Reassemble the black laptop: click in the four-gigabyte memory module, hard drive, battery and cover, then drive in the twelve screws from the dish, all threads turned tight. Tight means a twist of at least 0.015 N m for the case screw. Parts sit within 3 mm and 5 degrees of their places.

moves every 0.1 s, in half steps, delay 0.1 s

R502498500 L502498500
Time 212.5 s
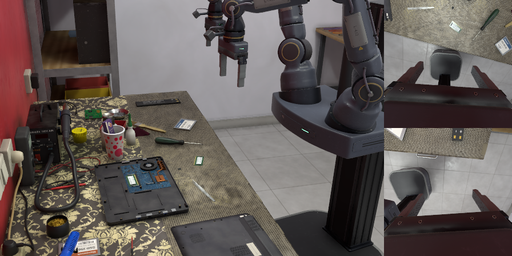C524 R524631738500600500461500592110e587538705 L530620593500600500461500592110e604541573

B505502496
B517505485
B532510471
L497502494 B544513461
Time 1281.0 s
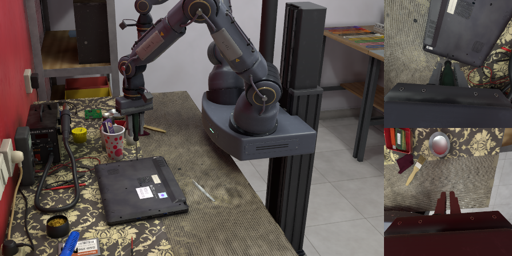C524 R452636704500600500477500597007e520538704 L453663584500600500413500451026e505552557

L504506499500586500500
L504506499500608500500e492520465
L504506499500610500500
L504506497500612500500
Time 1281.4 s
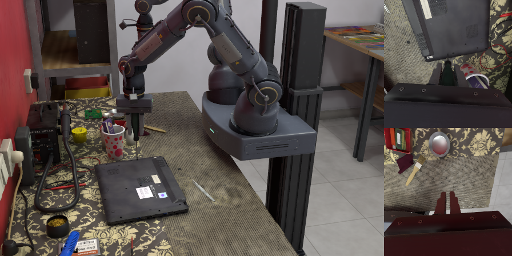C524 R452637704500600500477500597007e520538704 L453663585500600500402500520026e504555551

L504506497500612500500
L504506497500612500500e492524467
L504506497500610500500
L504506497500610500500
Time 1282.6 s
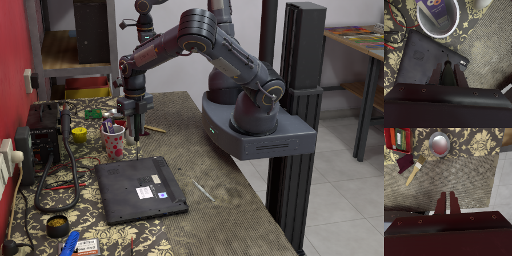C524 R452636704500600500477500597007e520538704 L454663584500600500588500548026e502568533

L502506498500612500500e492534477
L502506498500610500500
L500506498500612500500
L500506498500612500500e490534479
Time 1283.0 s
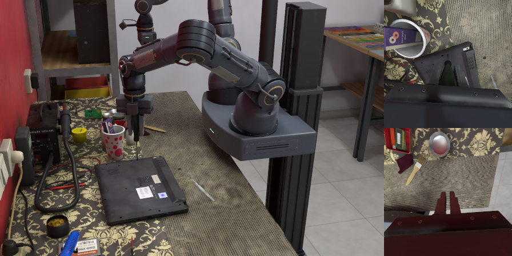C524 R452636704500600500477500597007e520538704 L453663584500600500595500469026e500574529

L500506498500612500500
L502506498500612500500
L502506500500610500500e493534483
L502506500500610500500
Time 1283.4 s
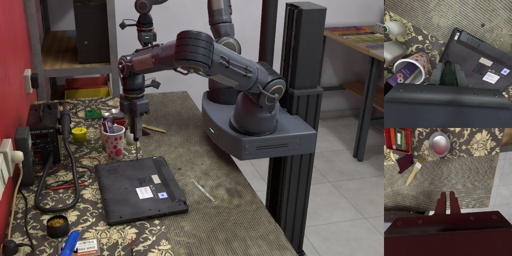C524 R452637704500600500477500597007e520538704 L453663584500600500543500410026e499580526

L502506500500612500500
L502506500500610500500e494534487
L502506500500606500500
L502506498502566498500
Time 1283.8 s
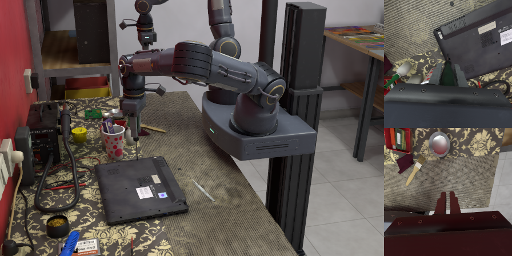C524 R452637704500600500477500597007e520538704 L453663584499600499465499406026e498585523

hold
L502506500500504500500
hold
L502504500
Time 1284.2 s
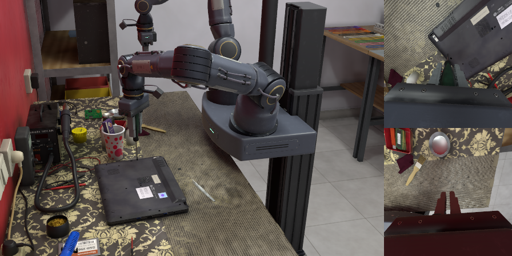C524 R452636704500600500477500597007e520538704 L453663584500600500455500411026e498586523

L502500498
L504494497500494500500
L504492497500456500500
L502494500500416500500e503482506
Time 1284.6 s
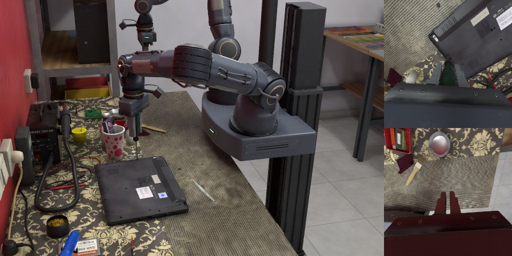C524 R452636704500600500477500597007e520538704 L453662584500600500468500405026e499584523

L502498500500396502500
L502500498500390500500
L502498500500390500500e504476513
L502498500500392500500
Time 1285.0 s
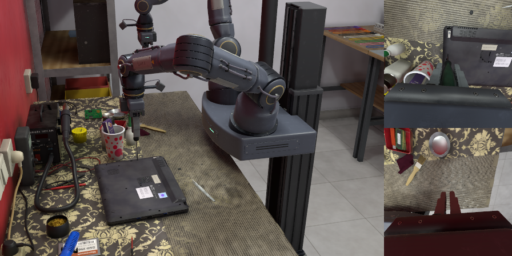C524 R452637704500600500477500597007e520538704 L453662584500600500545500411026e500579526

L504498499500392500500
L504498499500392500500e504476513
L504498499498392500500
L504498499500392500500
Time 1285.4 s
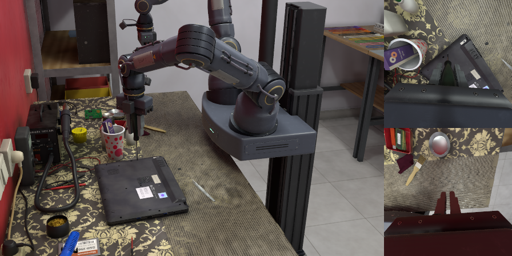C524 R452636704500600500477500597007e520538704 L454662584500600500596500472026e501573529

L502498500500392500500e505476517
L502498500500392500500
L502498502500392500500
L504498501500392500500e503478520
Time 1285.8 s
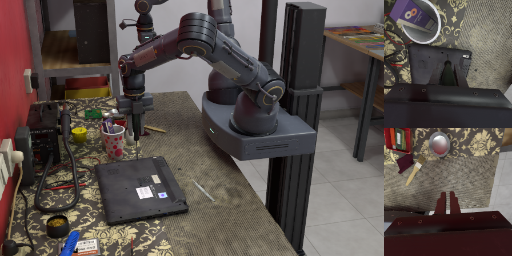C524 R452636704500600500477500597007e520538704 L454662584500600500586500551026e502567534

L502498502500392500500
L502498502500390500500
L502498502500390500500e504478524
L502498502498390500500
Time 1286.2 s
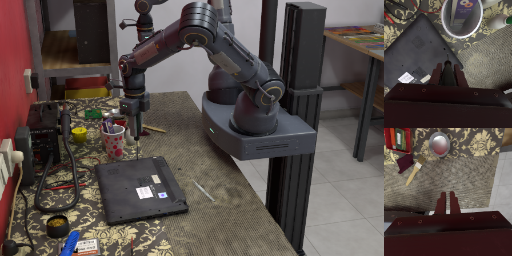C524 R452636704500600500477500597007e520538704 L454662584500600500523500597026e503562539

L500500500498392500500
L500498500500390502500e504482524
L500498500500390502500
L502498500500390500500
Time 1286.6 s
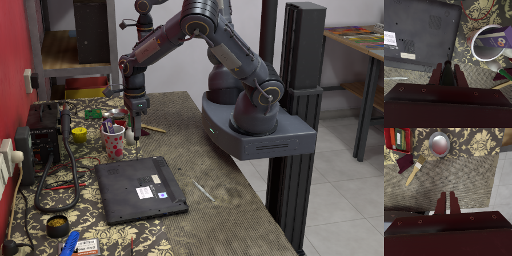C524 R452637704500600500477500597007e520538704 L454662584500600500445500583026e504558545

L500498500500392500500
L500498500500392500500e502486526
L500498500500392502500
L502498500500392502500
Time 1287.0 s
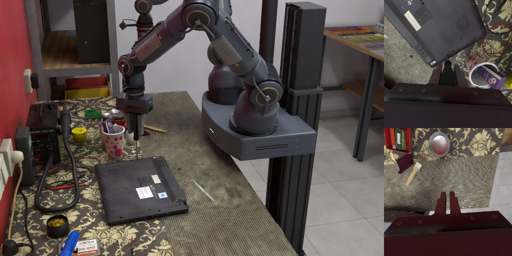C524 R452637704500600500477500597007e520538704 L453662584500600500403500526026e504555549

L502498500500392500500
L502500498500398500500e500490524
L500502500500436500500
L502506500500476500500
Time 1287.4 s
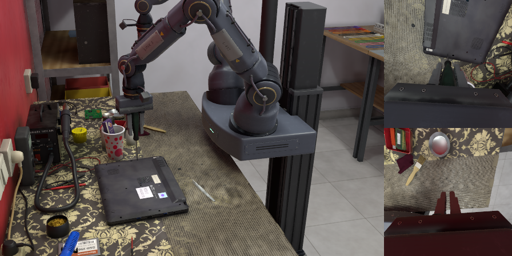C524 R452636704500600500477500597007e520538704 L453662584500600500411500454026e505552556

L502510500
L504510499500508500500
L504512499500546500500
L504512499500586500500
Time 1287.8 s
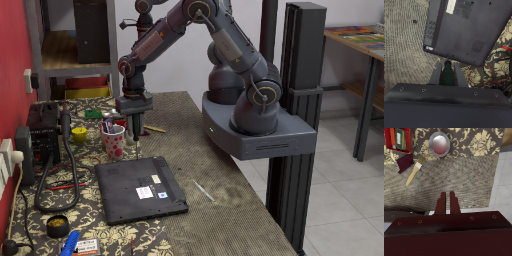C524 R452637704500600500477500597007e520538704 L453663584500600500408500462026e504553556

L504512499500606500500
L504512497502610500500e492524463
L504512497502612500500e491526461
L504512497500612500500e492524465
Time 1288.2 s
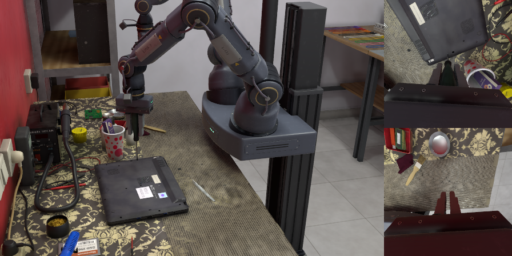C524 R452637704500600500477500597007e520538704 L453663584500600500408500540026e503556549

L506512499500610500500
L506512497500614500500
L506512497502612500500
L504512497500610500500e490528467
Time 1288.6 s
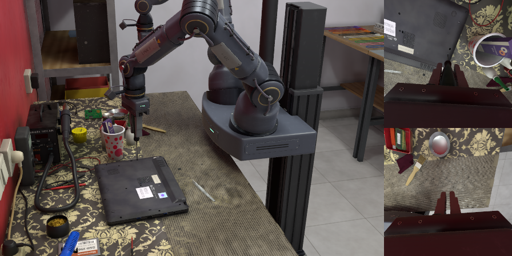C524 R452637704500600500477500597007e520538704 L454663584500600500466500594026e503560543

L504512497500610500500
L504512497500610498500
L503512495500610500500
L503512495500612500500e493532471
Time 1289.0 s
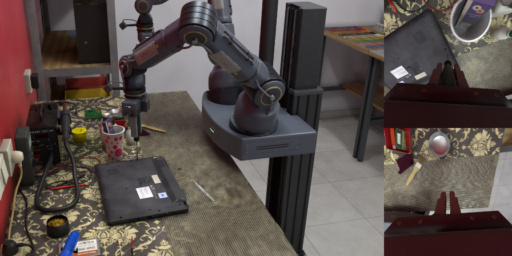C524 R452637704500600500477500597007e519538704 L454663584500600500544500590026e502564537

L503512495500614500500e491536469
L501512496500612498500e490534473
L501512496500612500500e490532477
L502512498500612500500e492532477
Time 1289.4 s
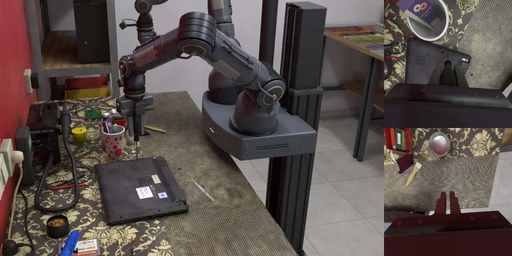C524 R452636704500600500477500597007e519538704 L454663584500600500596500529026e501570532

L502512498500612500500e492534479
L502512498500612500500e492534479
L502512498500614500500e492534479
L502512498500612500500e491534481
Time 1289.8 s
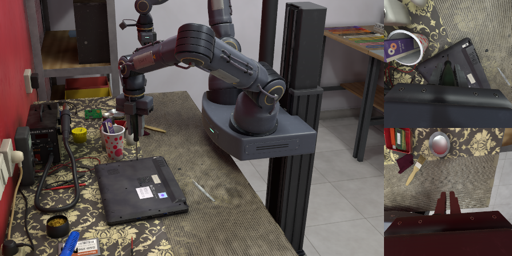C524 R452636704500600500477500597007e519538704 L453663584500600500587500451026e500576528

L502512498500614500500e493534483
L502512498500612500500e493534485
L502512500500614500500e493532485
L502512500500612500500e491534485
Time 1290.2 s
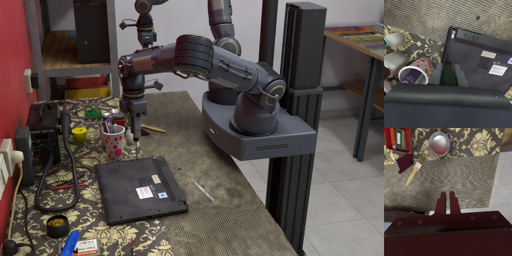C524 R452636704500600500477500597007e520538704 L453663584500600500524500403026e499581525

L502512500500612500500e493534485
L502512500502606500500e494532487
L502512500500568500500e495522493
L504512499500530500500
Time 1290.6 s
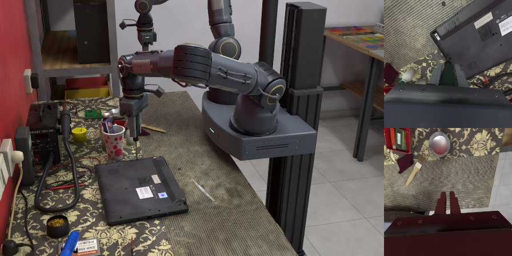C524 R452636704500600500477500597007e519538704 L453663584500600500458500409026e498586523

hold
L504512497
L504510497
L504500497
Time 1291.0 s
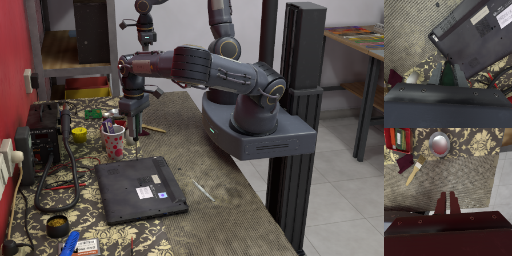C524 R452637704500600500477500597007e520538704 L453663584500600500455500411026e498586523

L502488498500496500500
L499474496500468500500
L497468496500436500500
L497478492500410500500e510472509
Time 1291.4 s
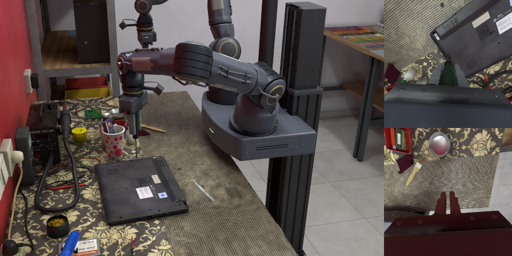C524 R452636704500600500477500597007e520538704 L453659583500600500477500403026e500582524

L495488493500394500500e508476509
L495494493500388500500e506474511
L495494493500386500500e506472513
L495496493500388502500e506474513
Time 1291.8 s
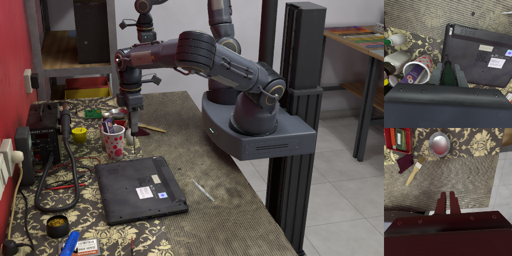C524 R452636704500600500477500597007e520538704 L451657582500600500555500417026e501576526

L495498493498388500500e505476515
L495498493500390500500e503476518
L495498493500388500500e505476517
L495498493500388500500e503476520
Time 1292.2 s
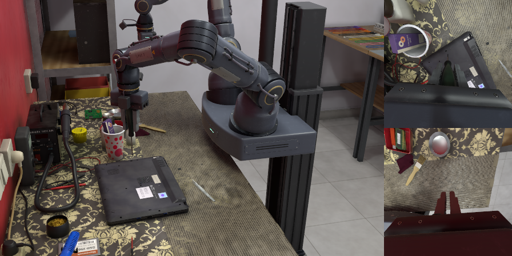C524 R452636704500600500477500597007e520538704 L450657580500600500599500485026e502571530

L495498495500388500500e501478520
L493498495500386500500
L493500495498388500500
L493498493498386500500e502482522
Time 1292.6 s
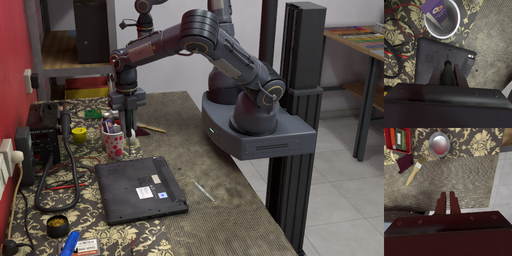C524 R452636704500600500477500597007e520538704 L448657579500600500577500564026e503566535

L495498495500388502500e503484518
L495498493500388502500
L493498495500388500500
L493500495500386500500
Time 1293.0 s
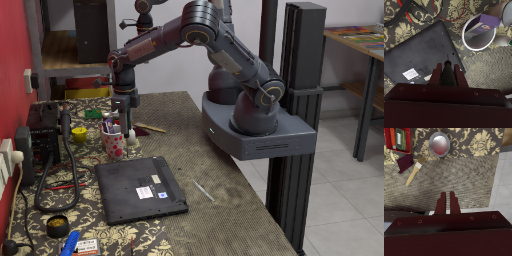C524 R452636704500600500477500597007e520538704 L446657578500600500504500600026e503562539

L493500495500388500500e499486520
L493498493500388500500
L493498493500388500500
L493498493500388502500
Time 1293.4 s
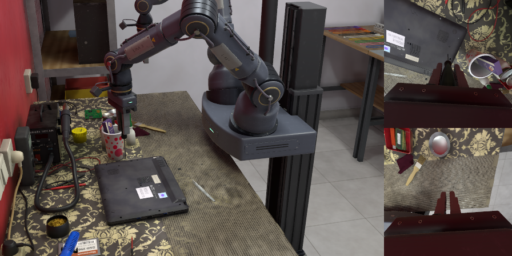C524 R452636704500600500477500597007e520538704 L444657577501600500428500569026e503558545

L493498493500388502500e498490523
L493498493500386500500e496492523
L492500491500386500500e496492525
L492500491498386500500e496490527
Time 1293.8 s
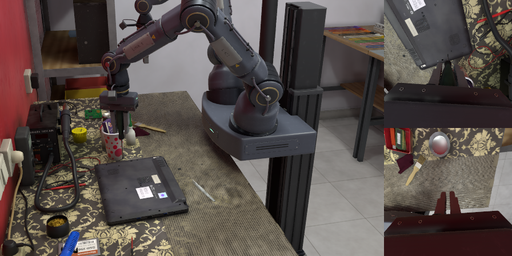C524 R452637704500600500477500597007e520538704 L442657575500600500400500493026e503556550

L492498491498388500500
L493498493500394502500
L493498495500408502500
L497498496500446500500
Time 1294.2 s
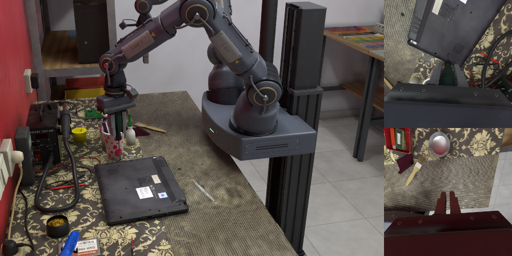C524 R452636704500600500477500597007e520538704 L440657574500600500433500426026e502554556

L500498498500480500500
hold
hold
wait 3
L500510502500512500500
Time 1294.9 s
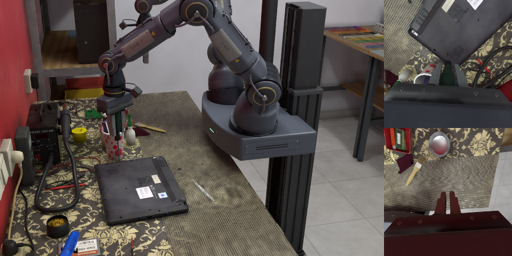C524 R452637704500600500477500597007e520538704 L440657574500600500440500420026e502554557

L498522502500526500500
L498522502500532500500
L500516502500530500500
L502512502500518500500
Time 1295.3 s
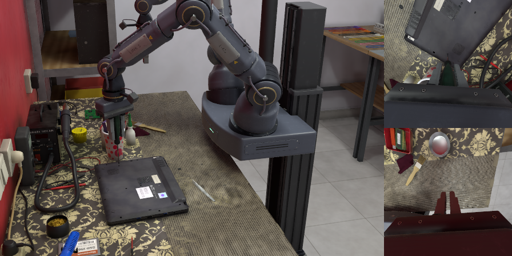C524 R452637704500600500477500597007e520538704 L439662574500600500425500434026e499556556

L502512502500514500500
L502506500500546500500e497512480
L502504500500586500500
L504504499502604500500
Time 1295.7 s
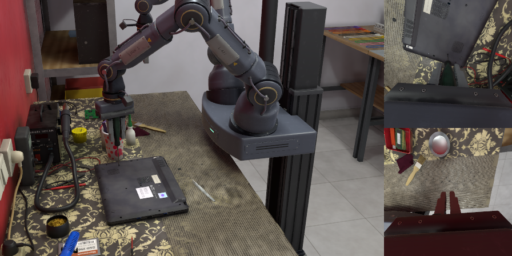C524 R452637704500600500477500597007e520538704 L439663575500600499406500465026e499558553

L504504499502608500500
L504504499500608500500e498520466
L504504499500610500500
L504504499502612500500
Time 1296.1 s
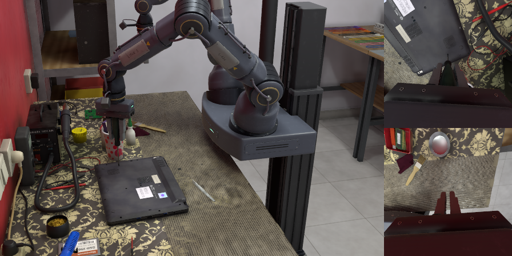C524 R452637704500600500477500597007e520538704 L439663575500600499410500543026e499562546

L504504499502610500500
L504504499500612500500
L504504499500610500500e495526470
L504504499500610500500
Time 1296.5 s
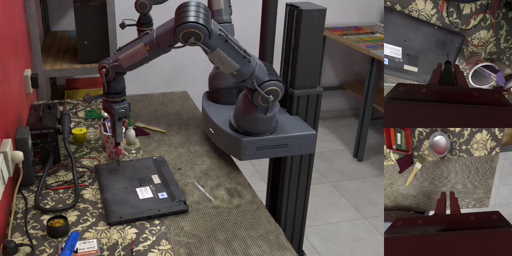C524 R452636704500600500477500597007e520538704 L439663575500600500470500595026e499565541

L504504497500610500500
L504504497500610498500
L504504497500610498500e495528472
L504504497500608500500
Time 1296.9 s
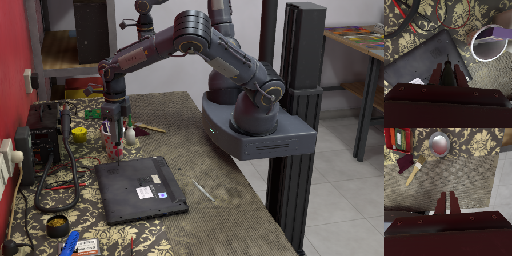C524 R452636704500600500477500597007e520538704 L440663574500600500548500588026e498570535

L504504497500612500500
L504504497500610500500
L502504498500612500500e496530478
L502504498500610498500
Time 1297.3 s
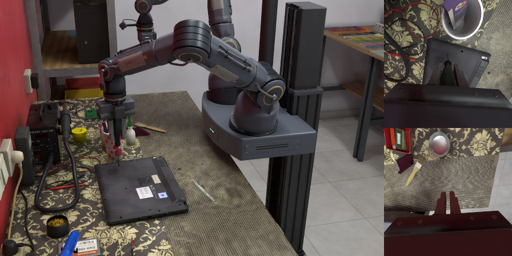C524 R452637704500600500477500597007e520538704 L440663574499600500597500525026e498575531

L502504498500610498500
L502504498500612500500e495532481
L502504498500612500500
L502504498500610500500
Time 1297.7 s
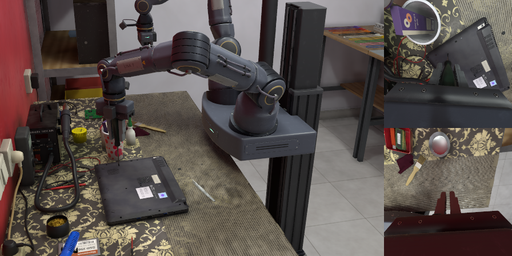C524 R452636704500600500477500597007e520538704 L439663574500600500584500446026e497580527

L502504500500608500500
L502504500500612500500e496530487
L502504500500612500500
L502504500500612500500
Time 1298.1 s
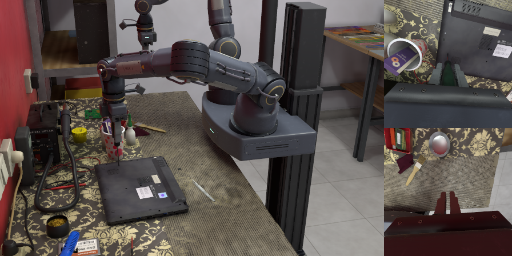C524 R452637704500600500477500597007e520538704 L439663574500600500518500402026e497585525

L502504500500602500500e496526488
L504504499500566500500
L504504499500524500500
hold
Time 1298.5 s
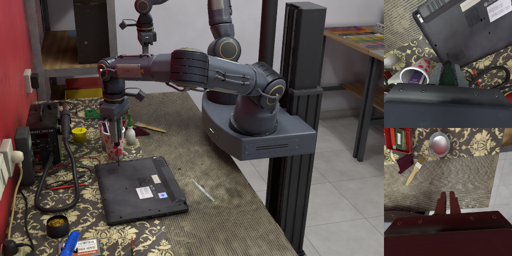C524 R452636704500600500477500597007e520538704 L439663574499600500470500405026e497588523

hold
hold
L502498498
L502494498500492498500
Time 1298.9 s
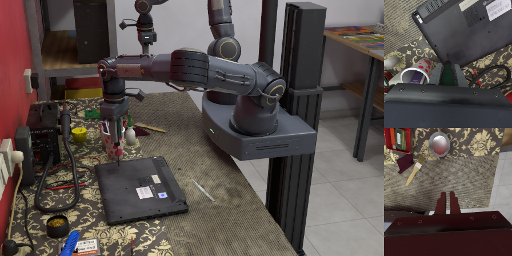C524 R452637704500600500477500597007e520538704 L439663574500600500470500405026e497588523

L502492500500454500500
L504494499500414500500
L504498499500396500500e502480510
L502498500500390500500
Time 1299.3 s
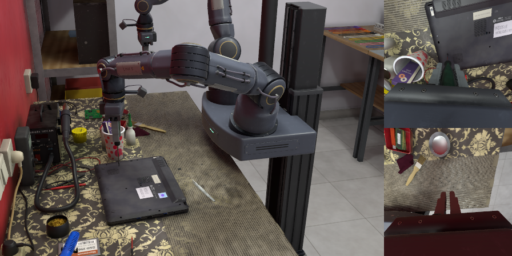C524 R452636704500600500477500597007e520538704 L439662574500600500523500403026e497584525

L502498500500392500500e502480510
L504498499498390500500
L504498499500390500500
L504498499500392500500e504480512
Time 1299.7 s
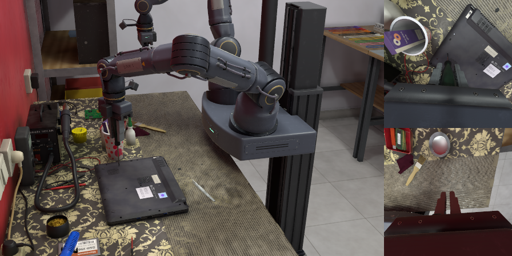C524 R452636704500600500477500597007e520538704 L440662574500600500586500449026e498579528

L502498502500390500500
L502498502500392500500
L502498500498392500500e503478516
L504498499500390500500
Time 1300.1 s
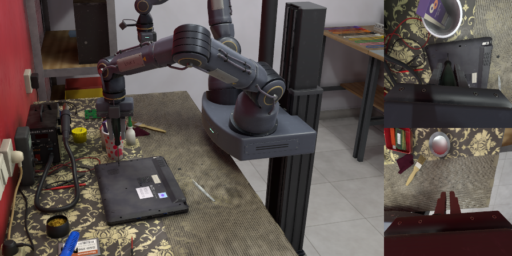C524 R452636704500600500477500597007e520538704 L440662574500600500596500528026e498574531

L504498501500390500500
L502498502500390500500e501480520
L502498502500390500500
L500498500500392500500
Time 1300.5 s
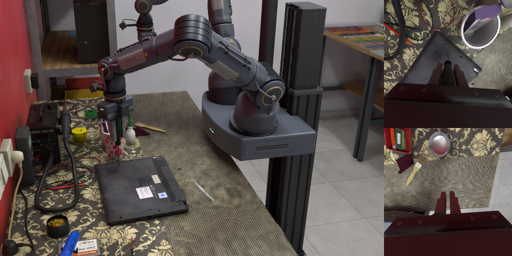C524 R452637704500600500477500597007e520538704 L440662574500600500546500589026e499570535

L502498500500390500500e500480522
L500498502500392500500
L502500502500390500500
L500498500498390500500e500482524
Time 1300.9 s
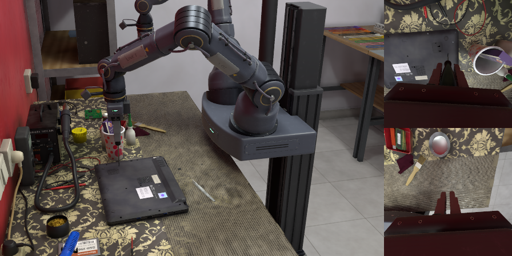C524 R452636704500600500477500597007e520538704 L440662575500600500466500594026e499565541

L502498500498392500500
L500498500500392502500
L500498500500390502500
L502498500500392500500e500486524
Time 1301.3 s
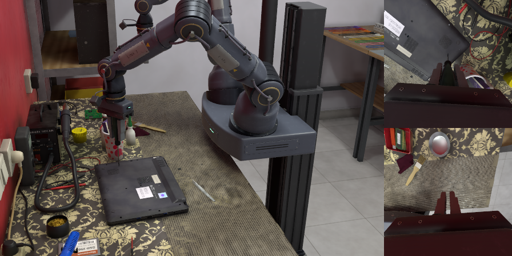C524 R452636704500600500477500597007e520538704 L439662575500600500413500549026e499562545

L502498500500392500500
L500498498500392502500
L500498498500392502500
L502500498500400500500e498492523
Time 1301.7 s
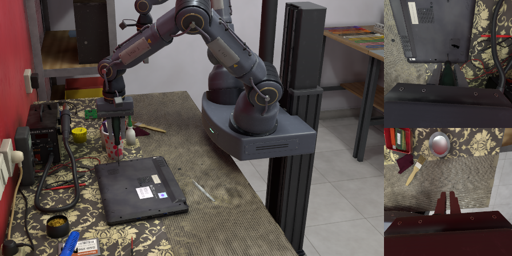C524 R452637704500600500477500597007e520538704 L439662574500600500408500460026e499557553

L502502500500438500500
L502506500500478500500
L504506499
L502504500500508500500
